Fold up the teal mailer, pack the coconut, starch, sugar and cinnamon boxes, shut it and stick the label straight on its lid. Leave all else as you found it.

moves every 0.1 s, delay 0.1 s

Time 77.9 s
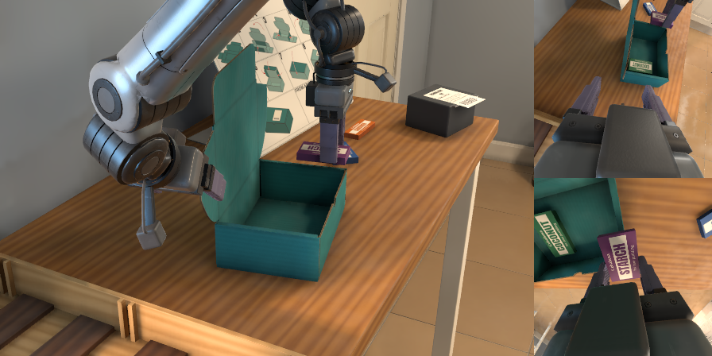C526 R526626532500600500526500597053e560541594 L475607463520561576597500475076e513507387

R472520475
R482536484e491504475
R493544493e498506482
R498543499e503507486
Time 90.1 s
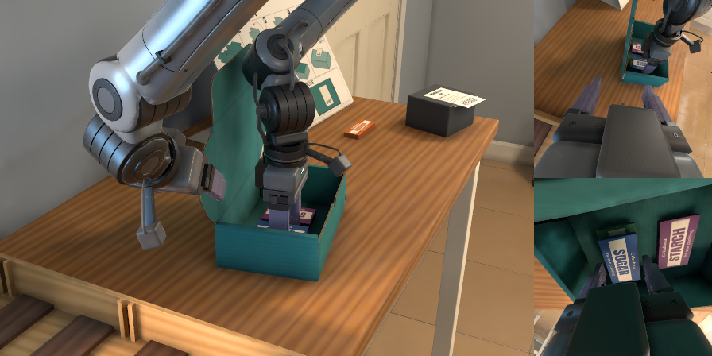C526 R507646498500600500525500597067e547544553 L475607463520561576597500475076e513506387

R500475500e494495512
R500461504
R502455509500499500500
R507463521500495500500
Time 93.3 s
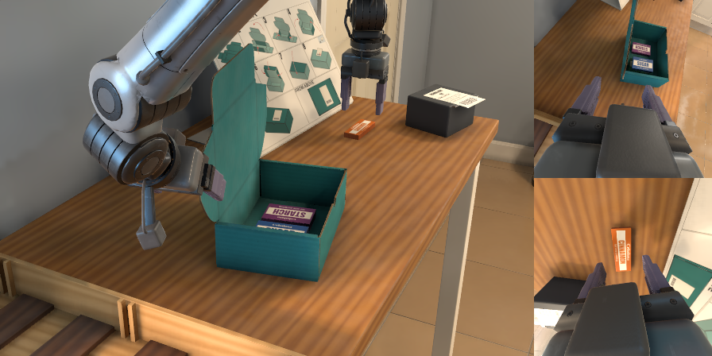C526 R553641627500600500407500538067e594509632 L475607463520561576597500475076e513506387

R501506501500503500500
R504517501500509500500
R505524501500510500500e492515493
R503523501500506500500
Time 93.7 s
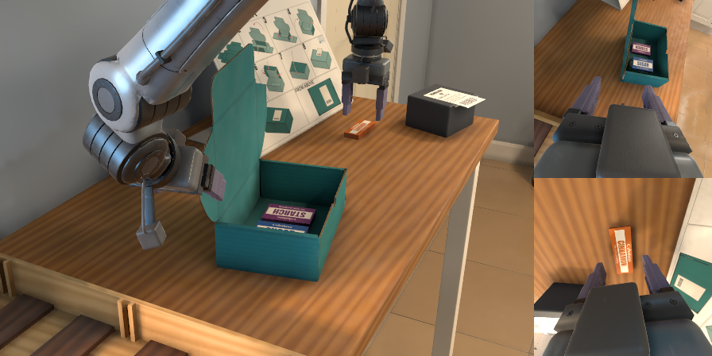C526 R554647628500600500412500547067e592513630 L475607463520561576597500475076e513506387

R501515502501503500500
R501507500
R500502500500500500500
hold
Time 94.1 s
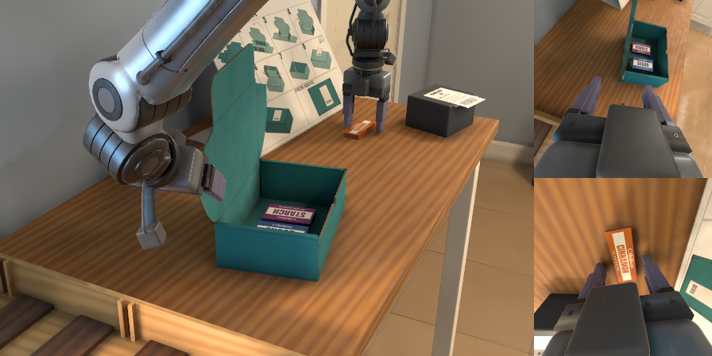C526 R554651628500600500413500549067e591516629 L475607463520561576597500475076e513506387

hold
R500499500500500500465
hold
hold
hold
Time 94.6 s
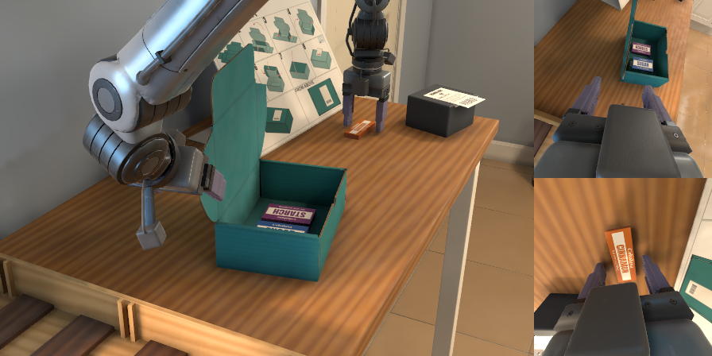C526 R554651629500600500413500549063e591516629 L475607463520561576597500475076e513506387

hold
hold
hold
hold
R500491499500500500497
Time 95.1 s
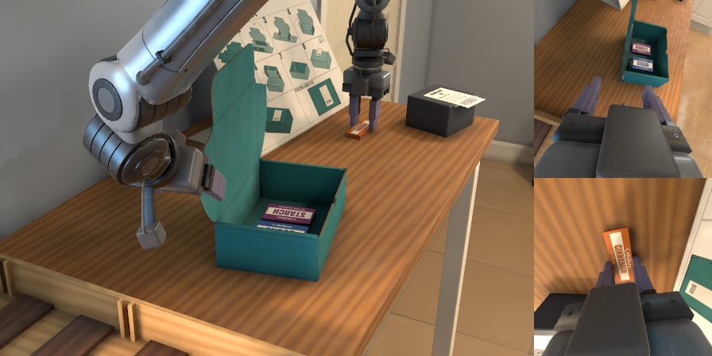C526 R554651628500600500413500549035e591516629 L475607463520561576597500475076e513506387

R500476499
R497464493500503500500
R492460481500509500500
R487464469500513500500
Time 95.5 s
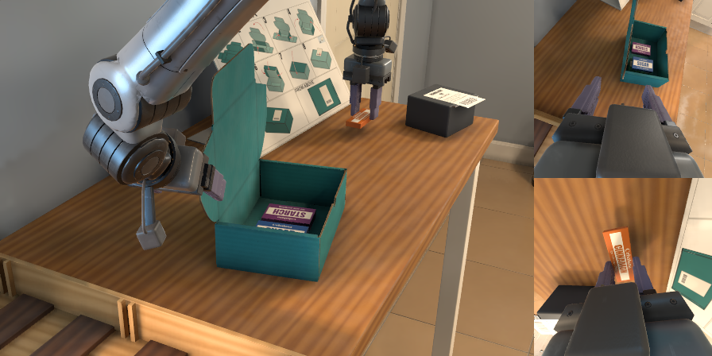C526 R553639626500600500415499552035e596507633 L475607464520561576597500475076e513506387

R485470462500515500500
R484477457500517500500
R483485454500517500500
R482492452499517499500e479513493
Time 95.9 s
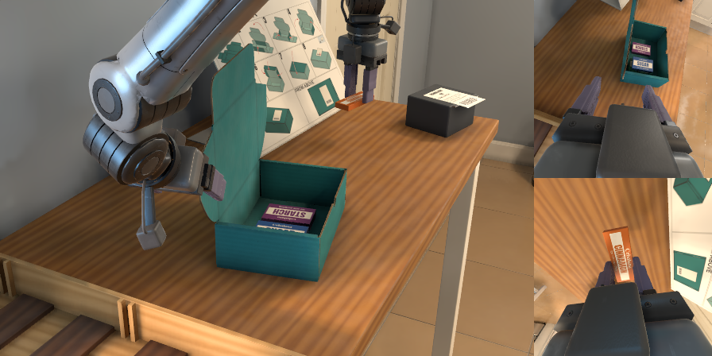C526 R548628611499600501427499569035e595505633 L475607464520561576597500475076e513506387

R481497451499516499500
R480499452500516500500
R482501451500516500500
R481501451500516500500
